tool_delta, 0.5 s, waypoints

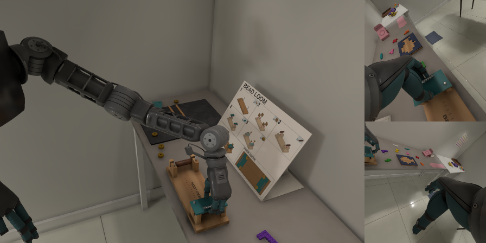R -366 568 433, 0 100 0, 85 0 -52, 96, tips 15 -12 123, 24 105 124, 6 106 125, -10 40 66. L 96 779 678, -14 98 13, -32 -17 93, 41, tips 15 -14 124, 24 -70 125, 7 -70 125, -10 -43 56. Base. Camera 866, 0 56 83, 100 0 0

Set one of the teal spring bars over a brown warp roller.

R500500500t500500500i499500500m500500500r500500500 L500500502500500500504t500504500i500497500m500497500r500501500 B500500500
